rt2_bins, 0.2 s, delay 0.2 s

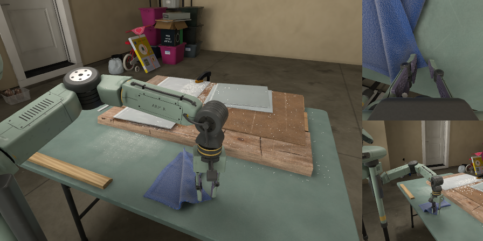R 259 -536 24, 0 0 -100, -31 -95 0, 28. Camera -176 -326 531, 83 -26 -49, -30 -95 -1

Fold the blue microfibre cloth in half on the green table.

0 129 131 127 128 128 128 223
